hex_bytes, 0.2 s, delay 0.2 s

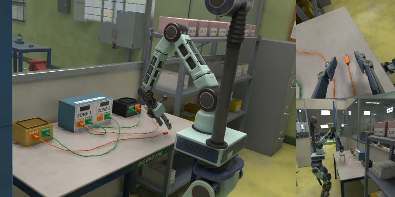R 165 632 1771, 47 74 47, 71 -1 -70, 57. Base. Camera 1515, 3 27 96, 99 -11 0

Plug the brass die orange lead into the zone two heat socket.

7A48018A0800800800C30800800800
